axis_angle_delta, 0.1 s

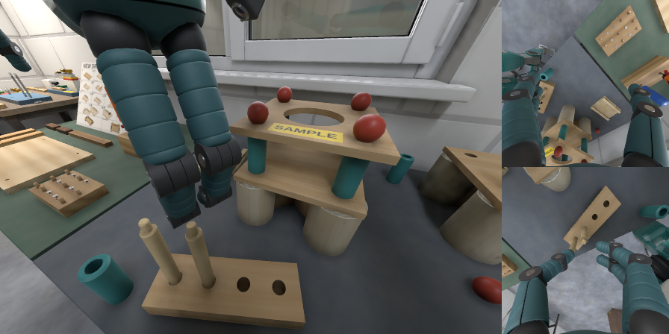R 300 58 220, 0 0 -100, -76 -65 0, 31, tips 0 -25 145, 12 23 146, -12 24 147. L 428 332 294, 0 0 -100, 94 34 0, 126, tips 0 75 146, 12 -74 147, -12 -74 147. Base. Head 0 34. Camera 196 0 304, 83 0 -57, 0 -100 0

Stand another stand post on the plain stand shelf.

right position: 0.0 0.0 0.0; rotation: 1.00 0.01 -0.07 0.1; gripper: 3.2; thumb: 0.0 0.0 0.0; index: 0.0 0.1 0.0; middle: 0.0 0.0 0.0
left position: 0.0 0.0 0.0; rotation: 0.59 0.81 -0.04 0.1; thumb: 0.0 0.0 0.0; index: 0.0 0.1 0.0; middle: 0.0 0.0 0.0
base: 0.4 0.0 2.1
